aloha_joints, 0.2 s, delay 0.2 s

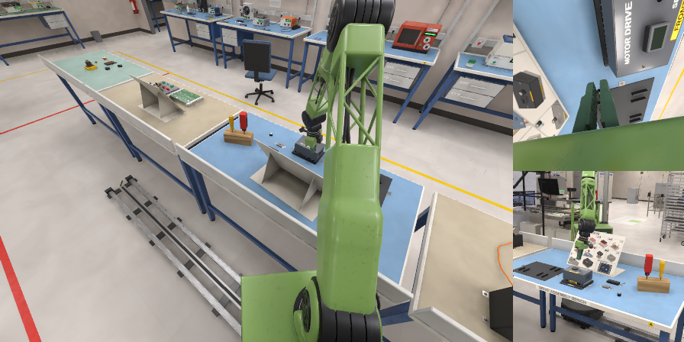R joints 11 47 108 -30 24 146, 818 -199 110, 1 -21 -98, 77 -62 14, 8. Torso joints 816. Base. Camera 19 189 852, 67 -5 -74, -8 -100 0
[0.194, 0.824, 1.893, -0.523, 0.425, 2.546, 0.07, 0.816, 0.000, 0.000, 0.000]

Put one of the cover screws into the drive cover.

[0.135, 0.851, 1.857, -0.849, 0.525, 2.325, 0.00, 0.816, 0.000, 0.000, 0.000]
